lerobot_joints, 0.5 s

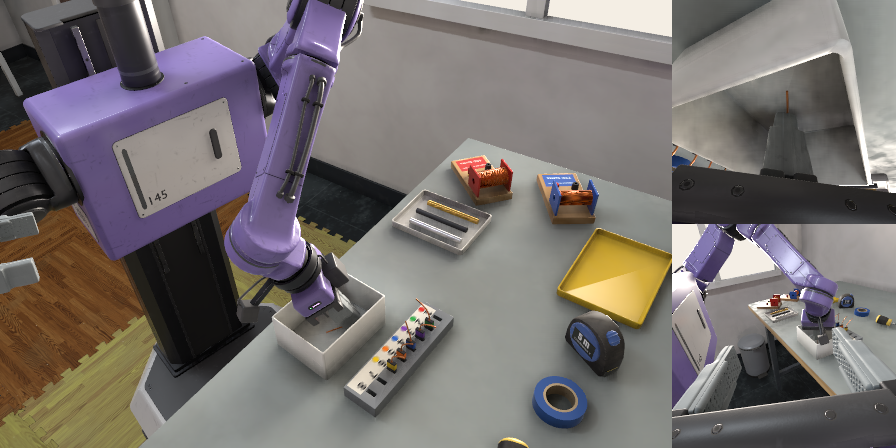R joints 143 132 73 138 126 91 -78, 298 -266 1037, 26 96 -13, 96 -25 9, 94. L joints 137 -5 46 96 97 84 -69, 492 49 822, 22 42 -88, -89 46 0, 0. Torso joints 577. Camera 917 -266 1452, -62 45 -65, 64 77 -7
{"right_j1.pos": 142.5, "right_j2.pos": 132.2, "right_j3.pos": 72.6, "right_j4.pos": 138.4, "right_j5.pos": 125.5, "right_j6.pos": 90.8, "right_j7.pos": -78.0, "right_grip.pos": 100, "left_j1.pos": 137.3, "left_j2.pos": -4.7, "left_j3.pos": 45.7, "left_j4.pos": 96.5, "left_j5.pos": 96.8, "left_j6.pos": 84.4, "left_j7.pos": -68.7, "left_grip.pos": 0, "t1.pos": 577.5}

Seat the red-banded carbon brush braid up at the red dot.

{"right_j1.pos": 142.5, "right_j2.pos": 132.2, "right_j3.pos": 72.6, "right_j4.pos": 138.4, "right_j5.pos": 125.5, "right_j6.pos": 90.8, "right_j7.pos": -78.0, "right_grip.pos": 100, "left_j1.pos": 138.3, "left_j2.pos": -4.3, "left_j3.pos": 46.3, "left_j4.pos": 96.8, "left_j5.pos": 97.2, "left_j6.pos": 85.3, "left_j7.pos": -69.4, "left_grip.pos": 0, "t1.pos": 577.4}
